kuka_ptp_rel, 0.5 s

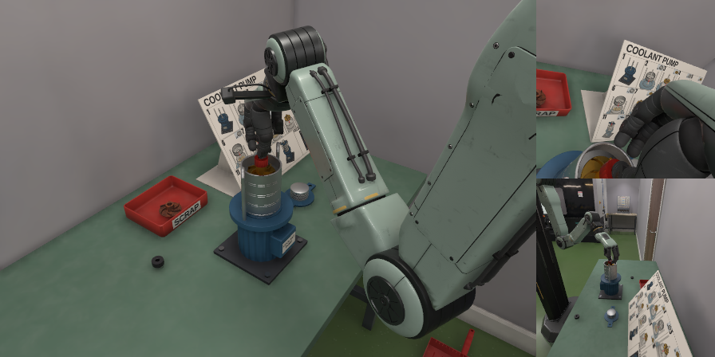R joints 22 4 126 -9 -93 12, 523 -190 268, 2 -1 -100, 80 -60 2, 18, tips 20 46 144, 31 83 150, 9 83 150, -14 48 80. Torso joints 755. Camera 85 327 678, 51 -63 -58, -77 -63 1

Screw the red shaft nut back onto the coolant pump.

PTP_REL {A1 -0.14, A2 -0.04, A3 0.13, A4 -0.12, A5 -0.07, A6 0.07}
GRIP(62.9)
SET_thumb({thumb_x 1.8, thumb_y -12.9, thumb_z -0.9})
